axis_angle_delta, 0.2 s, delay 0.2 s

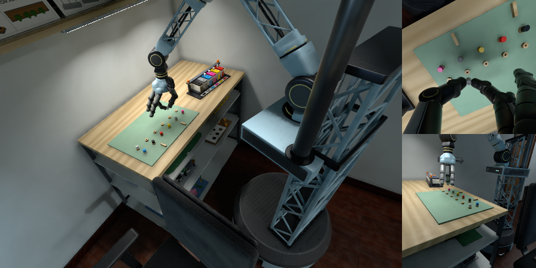R 656 315 921, 1 7 -100, 11 99 7, 7, tips 0 -17 175, 30 103 172, 0 14 177, -30 100 175. Base. Camera -237 684 1606, 60 -38 -70, -61 -79 -9

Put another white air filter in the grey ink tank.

position: 3.5 -9.9 0.7; rotation: -0.86 0.39 -0.31 0.3; gripper: 0.0; thumb: 0.0 1.0 -0.4; index: 0.0 -0.6 0.3; middle: 0.0 -1.7 -0.7; ring: 0.0 -0.1 0.1
base: 0.0 0.0 0.0
